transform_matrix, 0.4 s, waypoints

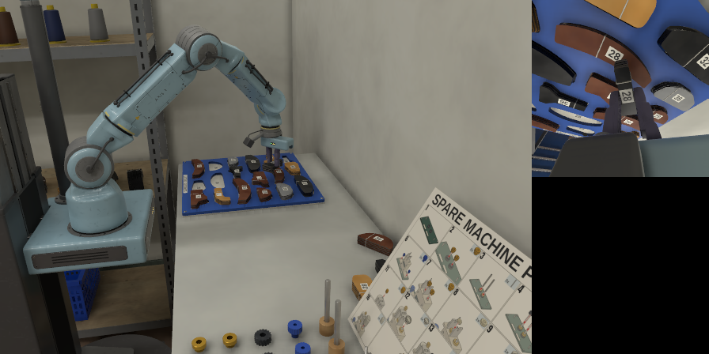R 570 235 858, 0 -1 -100, 70 -72 0, 17. Base. Camera 350 -1164 1367, 13 92 -37, 99 -15 -3
matrix: 0.716 0.698 -0.005 0.570 0.698 -0.716 -0.006 0.235 -0.007 0.000 -1.000 0.858; gripper: 0.017
base: 0.000 0.000 0.000

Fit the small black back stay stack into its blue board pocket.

matrix: 0.305 0.952 -0.003 0.615 0.952 -0.305 -0.002 0.342 -0.003 -0.002 -1.000 0.857; gripper: 0.009
